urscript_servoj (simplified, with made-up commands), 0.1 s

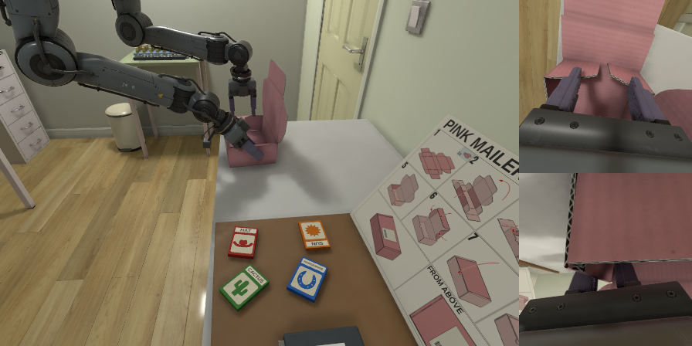R joints -19 -8 -20 83 28 -21 -14, 396 -108 43, 67 -8 -74, -1 99 -12, 26. L joints -4 2 -20 90 -2 -85 -68, 383 122 79, 1 0 -100, 100 1 1, 67. Torso joints 726. Base. Camera 269 -838 495, 15 80 -58, 98 -18 0
right: servoj([-0.3403, -0.1461, -0.3518, 1.4554, 0.4955, -0.3696, -0.2360])
right: rq_move(184)
left: servoj([-0.0705, 0.0279, -0.3460, 1.5635, -0.0306, -1.4815, -1.1869])
left: rq_move(74)
set_torso([0.726])
set_base([0.000, 0.000, 0.0000])

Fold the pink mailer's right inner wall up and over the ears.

right: servoj([-0.3543, -0.1324, -0.3193, 1.4787, 0.4173, -0.3871, -0.1704])
right: rq_move(192)
left: servoj([-0.0719, 0.0284, -0.3500, 1.5478, -0.0296, -1.4693, -1.1853])
left: rq_move(73)
set_base([0.000, 0.000, 0.0001])
